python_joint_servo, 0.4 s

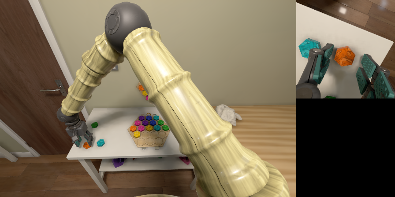R joints 129 -17 43 96 -39 -41 79, 603 263 55, 1 0 -100, 13 99 0, 57. Torso joints 598. Base. Head -13 36. Camera 135 -20 662, 79 -18 -59, -22 -97 0
arm.servo_j([2.243, -0.294, 0.754, 1.680, -0.673, -0.715, 1.371])
arm.gripper.move(0.057)
torso.move(0.598)
base.move(0.000, 0.000, 0.000)
head.move(-0.227, 0.634)

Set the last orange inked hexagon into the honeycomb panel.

arm.servo_j([2.194, -0.282, 0.757, 1.680, -0.748, -0.702, 1.428])
